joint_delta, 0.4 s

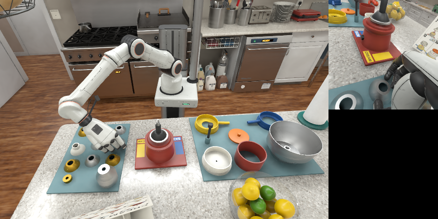R joints 38 47 71 3 102 -128, 573 -249 933, -29 18 -94, 58 81 -3, 35, tips 24 27 161, 22 105 161, 9 62 105, -14 57 93, -30 55 84. Torso joints 530. Base. Camera 1152 64 1653, -76 -9 -64, -9 100 -3

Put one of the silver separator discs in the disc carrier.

R500491501495509500484t500525494i504476493m500500492r500500493l501502493 B500500500
